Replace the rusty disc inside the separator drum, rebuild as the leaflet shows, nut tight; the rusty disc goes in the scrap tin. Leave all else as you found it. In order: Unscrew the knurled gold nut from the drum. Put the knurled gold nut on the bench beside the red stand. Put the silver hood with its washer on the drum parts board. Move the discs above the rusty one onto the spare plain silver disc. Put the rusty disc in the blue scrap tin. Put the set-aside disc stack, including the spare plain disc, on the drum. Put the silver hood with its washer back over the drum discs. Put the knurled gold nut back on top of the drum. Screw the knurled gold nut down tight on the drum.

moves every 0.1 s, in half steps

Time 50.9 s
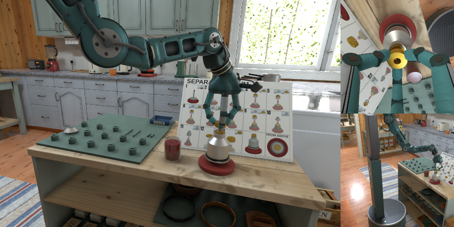C516 R539549385500600500405500468026t500479650i518510651m482511650e459496351

R496490501
hold
hold
hold
R498490500500502500500i470481478
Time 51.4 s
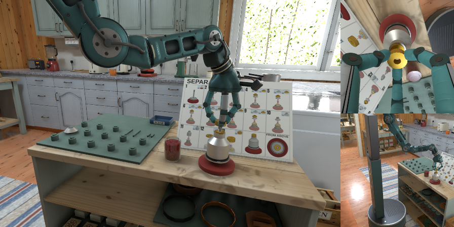C516 R539548385500600500405500468026t500479650i518510651m482511650e460496351

R503478497500504500500i470481478
R522468487500514500500i470481478
R540470477500526500500i470481478
R566480465500542500500i470481478
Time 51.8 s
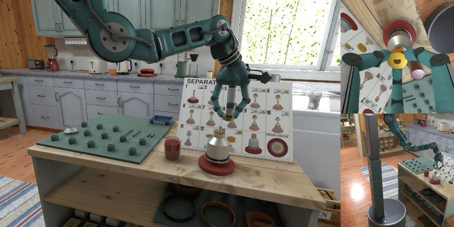C516 R545542381500600501402500481026t500479650i518510651m482511650e463494352

R582494456498552500500i470481478
R586498455498554500500i470481478
R573498458500548500500i470481478
R551496469500536498500i470481478
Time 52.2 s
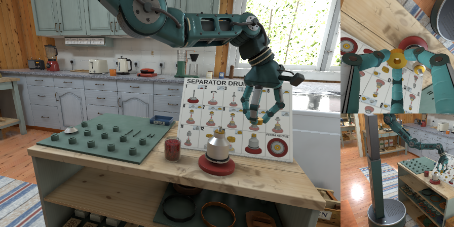C516 R562542372499600500401499516026t500479650i518510651m482511650e478480353

R526496480500522498500i470481478
R506496490498510498500i470481478
R495496495i470481478
Ri470481478
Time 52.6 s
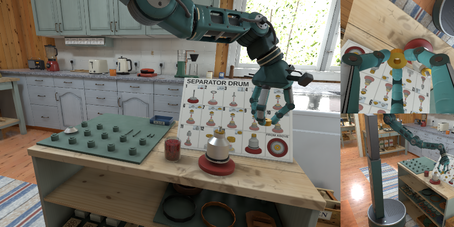C516 R565542371499600500403499523026t500479650i518510651m482511650e484474354

Ri471481478
Ri471481478
R491504498i471481478e520484496
R489514498t500523488i471481478e520494496
R489528498i471481478e520508496
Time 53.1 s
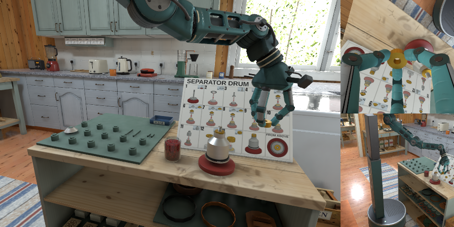C516 R565543371499600499403500523026t500479650i518510650m482511650e484476354

R492538500i471480478e520516496
R492550500i471480478e522520497
R491556498i471480478e524516497
R491550498i471480478e522516497
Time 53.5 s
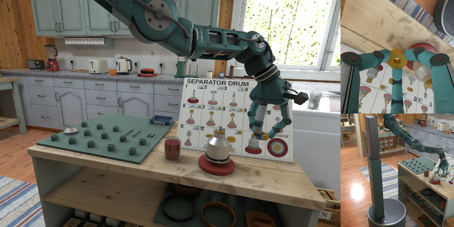C516 R565554371499600499403499523026t500479651i518510651m482511650e484484354

R491544498i471480478e520518496
R489542498i471480478e518522496
R487542499i471480478e518524496
R489540498i471480478e518522496
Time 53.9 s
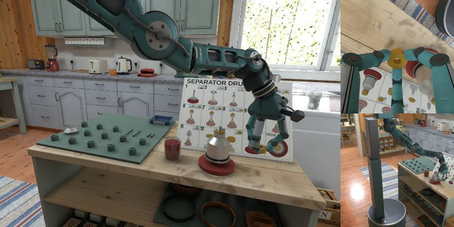C516 R566564371499600499403500523026t500479651i518510651m482511650e484493354

R489540498i471480478e518522496
R491540498i471480478e518522496
R489542498i471480478e518524496
R489544498i471480478e518524496
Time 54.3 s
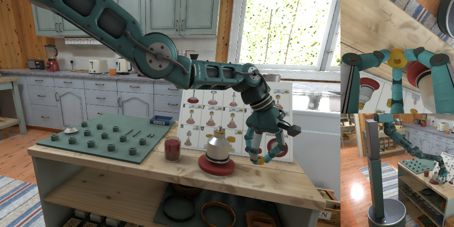C516 R566572371499600500403500523026t500479651i518510651m482511650e484503354

R489542498i471480478e518524496
R491540498i471480478e518522496
R491536498i471480478e515526495
R491528498i471480477e513528495
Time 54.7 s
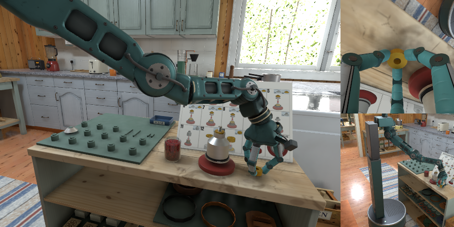C516 R566581371499600499403500523026t500479651i518510651m482511650e484512354

R489516498i471480477
Rt501523488i471480477
Rt501523488i471480477
Rt501523488i471480478
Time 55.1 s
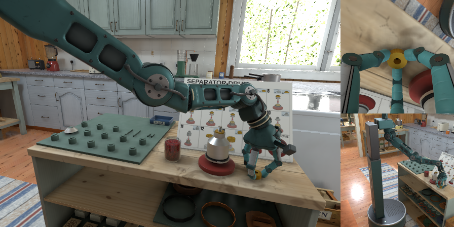C516 R565584371499600499403500523026t500479651i518510650m482511650e484516354

Rt501523488i471480478
Rt501523488i471480477
Rt500513494i483488489m518490490
Rt500501499i498499499m502499499
Rt500499500i501500500m499500500
Rt500499500i501500500m499501500
Rt500499500i501501500m499501500
Rt500498500i501501500m499501500
Rt500492501i507504501m494504501
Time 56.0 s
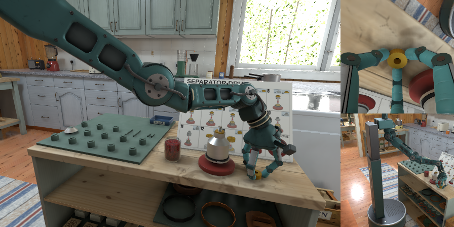C516 R565584371499600499403500523032t500476651i521512651m479512651e484516354

Rt500491501i508505501m493504501
Rt500493501
Rm496502501
hold
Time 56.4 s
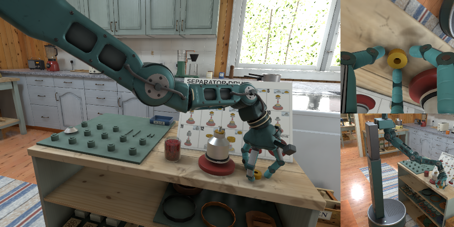C516 R565584371499600499403500523047t500468652i528516652m473516652e484516354

hold
R491494498m498501501
R492482500
R494462499
R494438499
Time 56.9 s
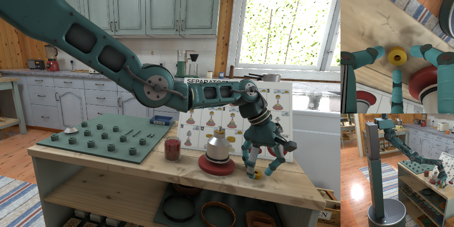C516 R565582371500600500403500523050t500467652i529517652m471517653e483517354

R494422499
R496414499500500500500
R496410501
R495410503500500500500
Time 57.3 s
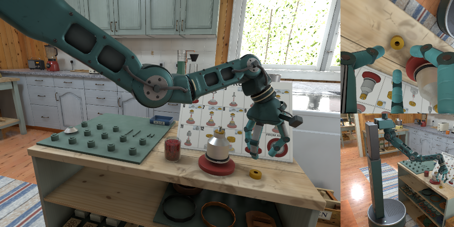C516 R565564371500600500403500523050t500467652i529517652m471517653e484517354

R483420508500498500500
R465438518500494500500
R441458529500492502500
R419472542500488502500
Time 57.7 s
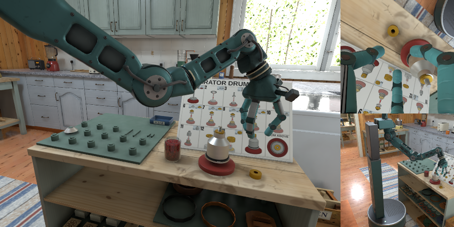C516 R559550374500600501402500520050t500467652i529517652m471517653e482518356

R408482549498484500500
R410488548498484500500
R425490539498486502500
R447494528500490502500
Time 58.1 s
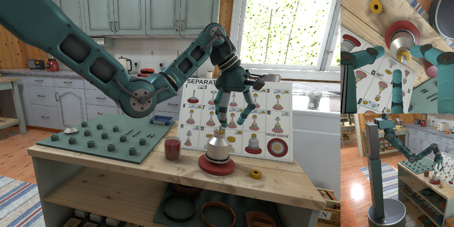C516 R542546383501600500400501510050t500467652i529517652m471517653e473525360

R469498517500494502500
hold
hold
hold
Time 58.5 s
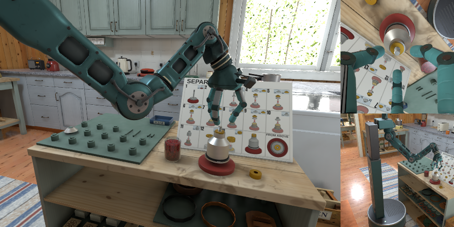C516 R539546385500600500400500507050t500467652i529517652m471517653e471527361

R498508500
R496518501
R496534501
R498544502
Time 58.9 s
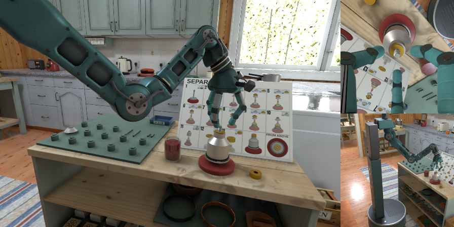C516 R539549385500600500400500507050t500467652i529517652m471517653e470528360

R498546500
R498536500
R498528500
R498522500
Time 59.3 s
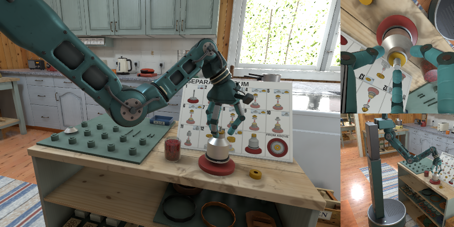C516 R539556385500600500400500507050t500467652i529517652m471517653e468531359

hold
hold
hold
R497502503t500502501i498499501m503498500
Rt500507501i494496501m508495500
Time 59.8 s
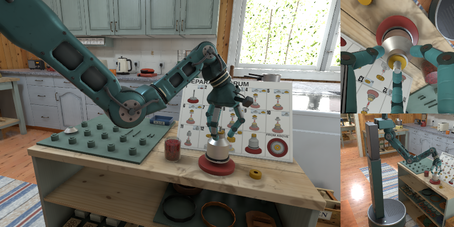C516 R539558385500600500400500507049t500467652i529517652m471517653e468531358

Rt500511500i490494500m510494499
Rt500503499i496498499m504498499
Rt500508497i490494496m509495496
Rt500502499i498499499m502499499
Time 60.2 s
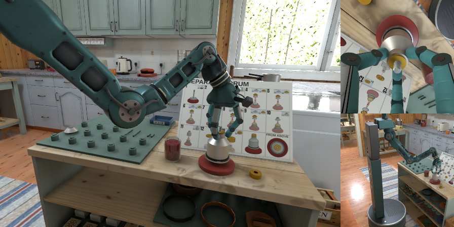C516 R539558385500600500400500507032t500476652i521512652m479512652e467531358

Rt500507498i492495497m508495497
Rt500511496i486492494m513492494
Rt500514495i483490492m516491492
Rt500513495
hold
Rm516491493
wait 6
R498488500
R498470500
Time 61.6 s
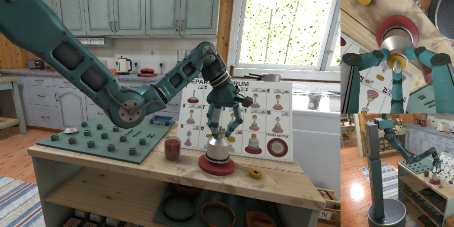C516 R539558385500600500400500507029t500477652i520512652m480511652e468531359

R498444500
R496424501
R496410501
R497408503
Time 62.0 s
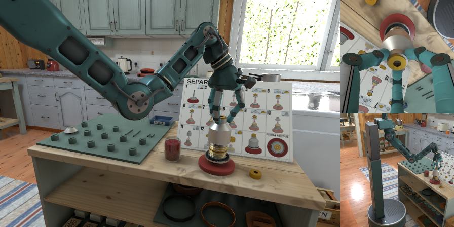C516 R539546385500600501400500507029t500477652i520512652m480511652e472526361

R495414505
R488426511498496500500
R476452524498492500500
R465478536500490500500
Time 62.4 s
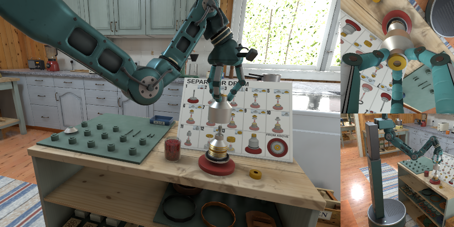C516 R537528387500600500400500505029t500477652i520512652m480511652e477518366

R448496554500486500500
R433502570500480500500
R423506580500476500500
R420510583500474500500
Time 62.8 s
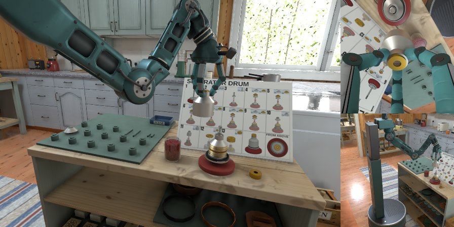C516 R527528398500600500400500494029t500477652i520512652m480511652e470520373

R420510585500472500500
R420512585500472500500
R420514585500474500500
R420516585500474502500
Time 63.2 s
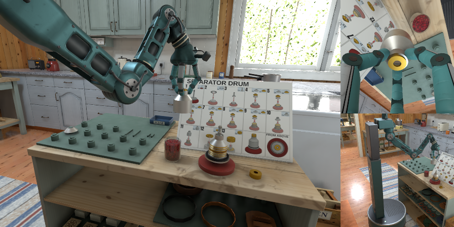C516 R509530417501600500404501473029t500477652i520512652m480511652e460522381

R420518583500474502500
R420518583500474500500
R420520583500476500500i484492493m516492492
R420522585500476500500
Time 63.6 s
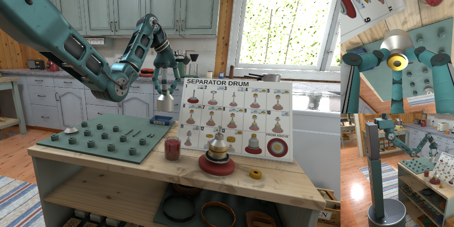C516 R492534434500600500410500455029t500477652i520512652m480511652e450523387

R422524582500476500500
R424524582502476500500
R424526582502478502500
R424528582502480502500
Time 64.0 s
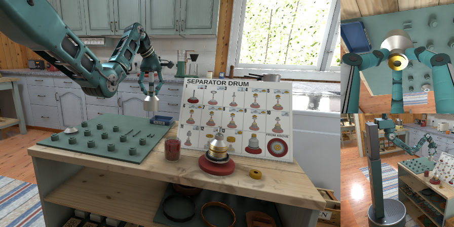C516 R477539451500600500419500441029t500477652i520512652m480511652e441521393

R422532582502480500500
R423532580502480500500
R425532578500482500500
R432530574500484500500
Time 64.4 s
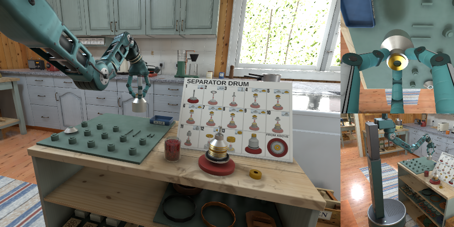C516 R461545468500600499428499430029t500477652i520512652m480511652e433516399

R444532561502486500500
R459536546502490500500
R475552528502494500500
R489568515
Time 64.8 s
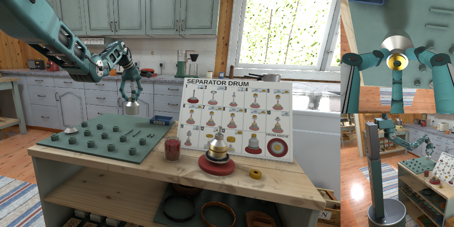C516 R452552477500600499434499425029t500477652i520512652m480511652e428512402

R497568505
R499554504i484492492m516492492
R498538502i484492492m516492492
R498526502i484492493m516492492
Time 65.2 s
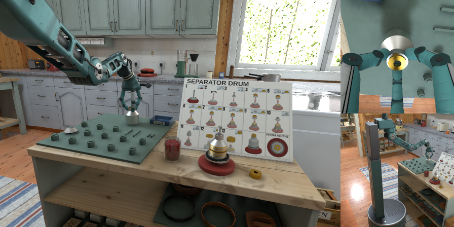C516 R452565478500600500434500425029t500477652i520512652m480511652e428514401

R498514502i484492493m516492492
Ri484492493m516492492
Ri484492492m516492492
Ri484492492m516492492
Ri484492492m516492492
Ri484492492m516492492
R499504504i484492492m516492492
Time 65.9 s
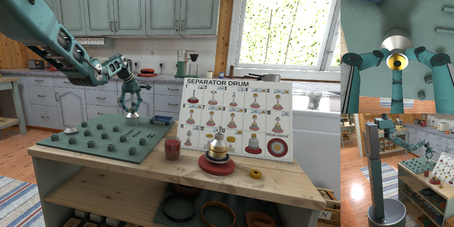C516 R452566478500600500434500425029t500477652i520512652m480511652e428515401

Ri484492492m516492492
Ri484492492m516492492
Ri484492492m516492492
Ri484492492m516492492
Ri484492492m516492492
R498504502t500506498i492496497m509496497
Rt500501500i499500500m501500500
Rt500499500i501500500m499500500
Rt500498500i501501500m499501500
Rt500498499i502501499m498501499
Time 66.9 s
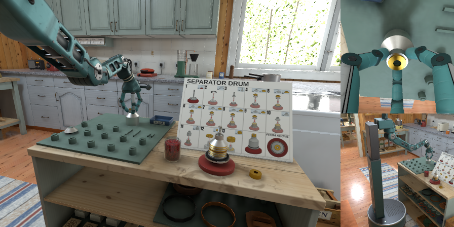C516 R452566478500600500434500425034t500475652i522513652m479512652e428514401

Rt500498500i502501500m498501500
Rt500492500i508504500m492505500
Rt500486500i512507500m488507500
Rt500486500i513507500m487507500
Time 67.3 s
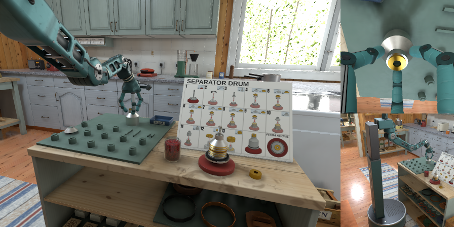C516 R452566478500600500434500425053t500464652i530517652m470517652e428515401

hold
hold
hold
Rt500499500
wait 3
R499496504
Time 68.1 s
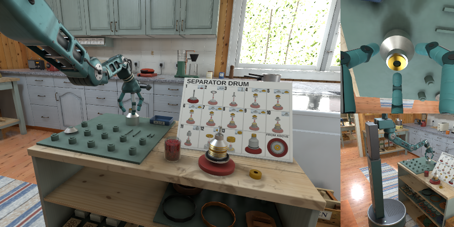C516 R452566478500600500434500425067t500458652i536521652m464521652e428515401

R499484504
R500464502
R500442500
R507436494500502500500
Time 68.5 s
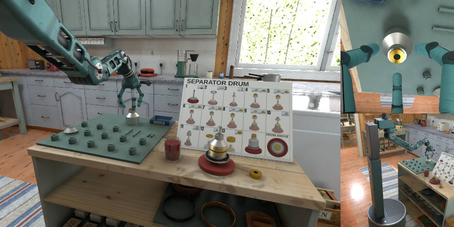C516 R452561478500600500434500425067t500458652i537521652m464521652e428514401

R515446484500504500500
R528464469498506500500
R544476456498510500500
R557482443498514500500
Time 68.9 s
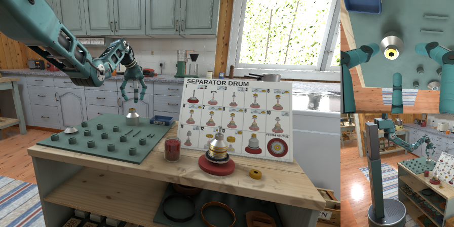C516 R458549472500600500431500428068t500458652i537521652m464521652e431516400

R567484430500518500500
R571484423500520500500
R573486421498520500500
R573486423498520500500
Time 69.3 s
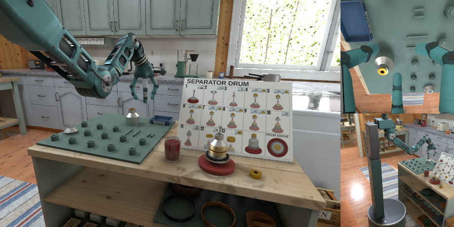C516 R472546456500600501422501438068t500458652i537521652m464521652e438523392

R573488423498522500500
R573492421498522500500
R573492421498522498500
R573494421498524498500
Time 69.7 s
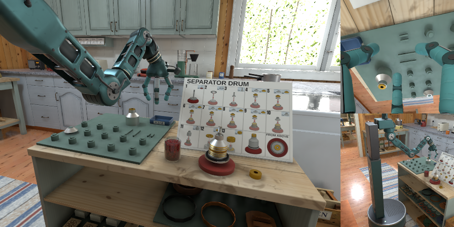C516 R486543442500600501414500449068t500458652i537521652m464521652e446526385

R573496423498524500500
R573498421498524500500
R573500421498526500500
R573502421498526498500
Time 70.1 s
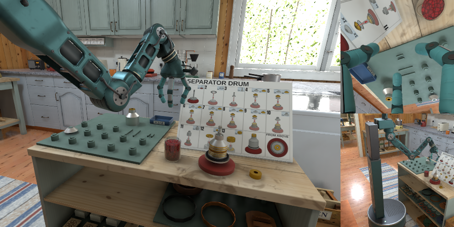C516 R503542423499600500406500467068t500458652i537521652m464521652e454528379

R575504420500526498500
R573506421500526498500
R573508421500526500500
R573510423498524500500
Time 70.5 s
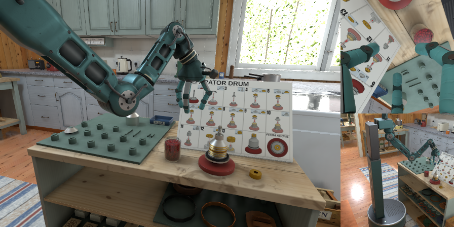C516 R517543408500600501401500483068t500458652i537521652m464521652e462529371

R575510420498524498500
R570512426500524498500
R563514431500522498500
R548512447500516500500
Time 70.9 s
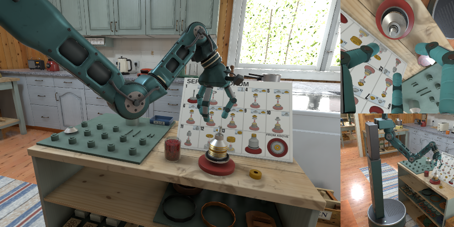C516 R534545390500600500400500502068t500458652i537521652m464521652e469527363

R531508465500510500500
R516504480500506498500
R505502493
hold
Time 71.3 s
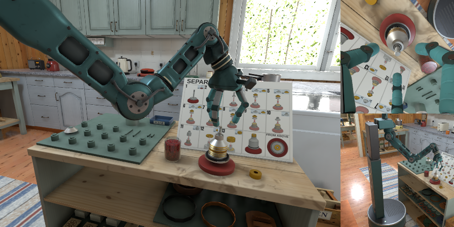C516 R539546385500600501400500507068t500458652i537521652m464521652e471527361

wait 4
R496500501
hold
hold
hold
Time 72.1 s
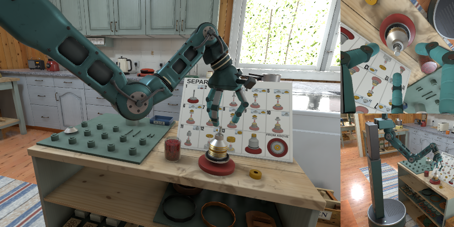C516 R539546385500600500400500507068t500458652i537521652m464521652e471527361

R498512502
R498524502
R496544501
R496560501
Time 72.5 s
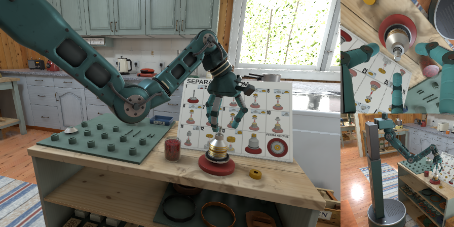C516 R539550385500600500400500507068t500458652i537521652m464521652e470529360

R496570501
R496572501
R496562501
R498550500
